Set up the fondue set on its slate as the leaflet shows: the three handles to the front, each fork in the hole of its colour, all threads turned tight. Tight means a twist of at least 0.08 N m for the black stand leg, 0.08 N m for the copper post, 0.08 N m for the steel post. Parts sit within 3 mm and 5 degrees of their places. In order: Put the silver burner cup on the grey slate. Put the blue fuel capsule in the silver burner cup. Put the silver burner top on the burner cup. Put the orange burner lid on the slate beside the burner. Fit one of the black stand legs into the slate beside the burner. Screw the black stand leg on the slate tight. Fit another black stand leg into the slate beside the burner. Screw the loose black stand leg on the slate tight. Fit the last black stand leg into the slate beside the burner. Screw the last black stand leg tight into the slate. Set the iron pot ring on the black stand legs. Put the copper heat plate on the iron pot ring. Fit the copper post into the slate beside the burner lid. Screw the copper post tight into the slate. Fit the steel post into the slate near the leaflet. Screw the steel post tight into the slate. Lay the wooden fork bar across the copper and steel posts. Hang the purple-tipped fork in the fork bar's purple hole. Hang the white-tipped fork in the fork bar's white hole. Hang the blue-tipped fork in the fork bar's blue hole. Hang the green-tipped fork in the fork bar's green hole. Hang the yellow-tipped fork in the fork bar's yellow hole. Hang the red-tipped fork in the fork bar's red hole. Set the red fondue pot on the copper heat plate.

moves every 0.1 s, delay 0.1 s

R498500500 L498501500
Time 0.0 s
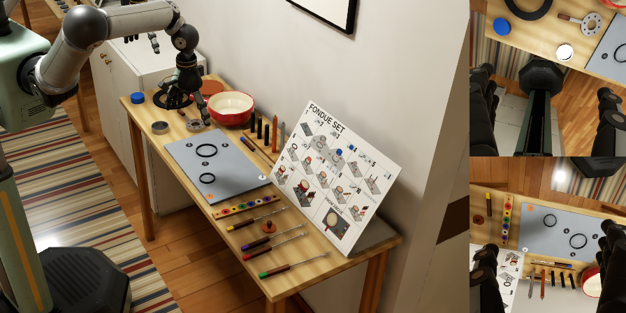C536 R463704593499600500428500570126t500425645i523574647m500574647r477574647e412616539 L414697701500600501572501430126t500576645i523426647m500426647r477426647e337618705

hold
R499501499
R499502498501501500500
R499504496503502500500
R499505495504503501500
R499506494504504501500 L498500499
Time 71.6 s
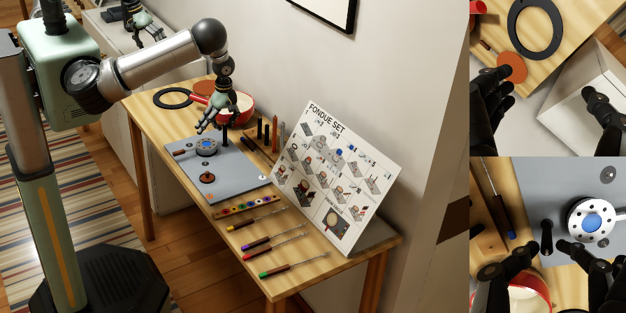C536 R486755654499600500413499451020t500480645i523603629m500518647r477594636e479644591 L409729769533594491415533541088t500554645i523448647m500448647r477448647e314668759

R500501499500441500500
R500501499501442500500r500503497e501502499
R500500499501442500500r500504497
R500500498500441500500r500504497e500500500
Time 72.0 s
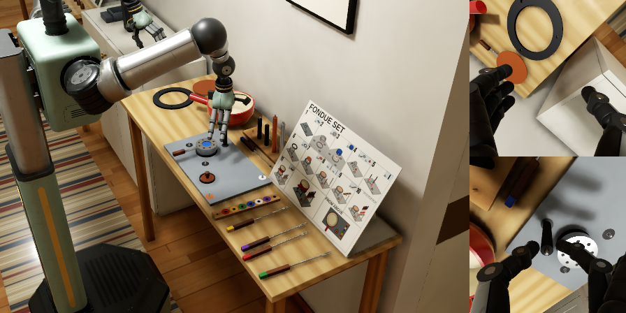C536 R486756654499600500483499401020t500480645i523603629m500518647r477597634e479644591 L409729769533594491415533541088t500554645i523448647m500448647r477448647e314668759

R500500499500442500500r500503497e500501501
R500501499501442500500r500504496e501502500
R500501499501443500500r500504497
R500501498500455500500e500500501
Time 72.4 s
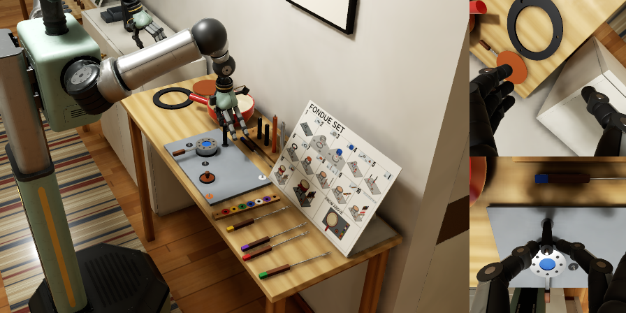C536 R487755654499600500565500424020t500480645i523603629m500518647r477600631e479645591 L409729769533594491415533541088t500554645i523448647m500448647r477448647e314668759

R500501499500468500500
R500501499500484500500
hold
R499500499501499500500
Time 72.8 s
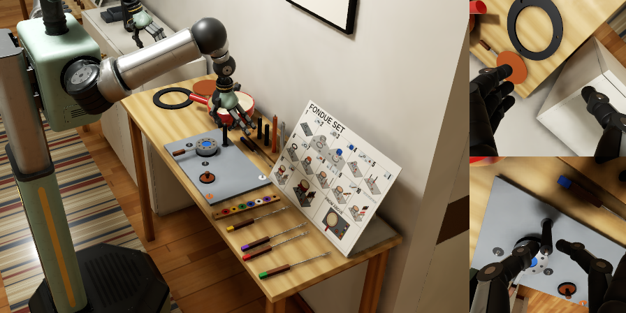C536 R487756654499600499589500454020t500480645i523603629m500518647r477603629e479644591 L409729769533594491415533541088t500554645i523448647m500448647r477448647e314668759

hold
hold
R500501498t500501500m500498500
Rt500504500m500495500
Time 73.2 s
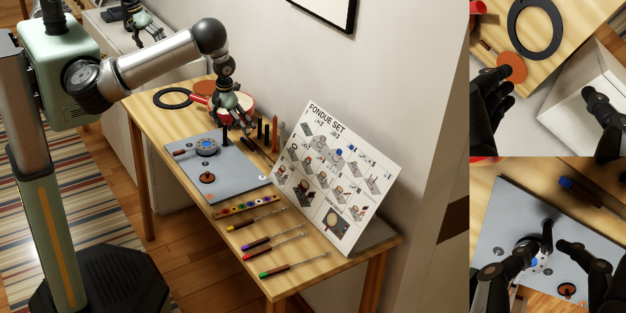C536 R487755654499600500589501455020t500480645i523603629m500518647r477603629e479644591 L409729769533594491415533541088t500554645i523448647m500448647r477448647e314668759

R499501498
R499500498500502499500t500504500m500496500
R500500498500511499500t500501500m500497499
R500501498500523500500t500508497i500498502m500488495r500496503
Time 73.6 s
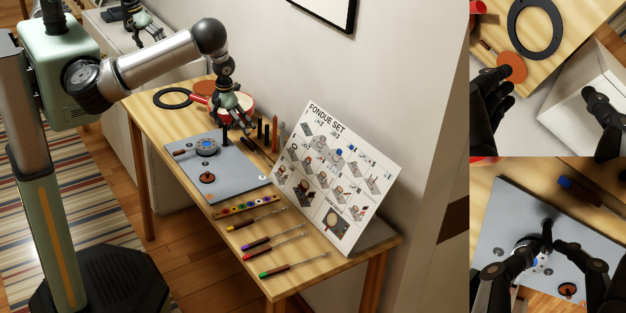C536 R487755654499600500589500454014t500482645i523603629m500514647r477603629e479644590 L409729769533594491415533541088t500554645i523448647m500448647r477448647e314668759

R500501498500539500500t500514494i500494505m500480490r500494505
R499501499500552500500t500515493i500492506m500480490r500494505
R500500499500557500500t500515494i500493506r500494505
R500500498500559500500i500494505m500481491r500494505
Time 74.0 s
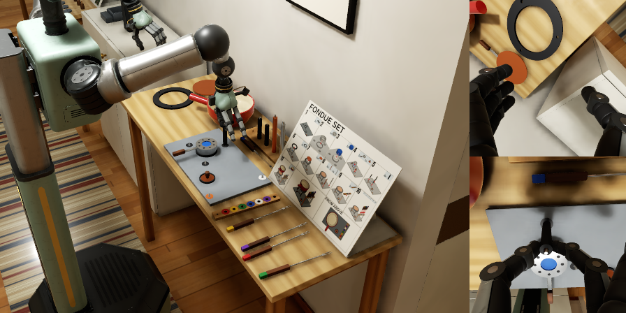C536 R486756654500600499543500410010t500484644i523596634m500511645r477597634e481648589 L409729769533594491415533541088t500554645i523448647m500448647r477448647e314668759

R500500498500559500500t500515494i500493505m500480491r500493505
R500500498500559500500r500493504
R500500498500559500500r500493504e503511498
R500500498500558500500i500496502m500481491r500493504
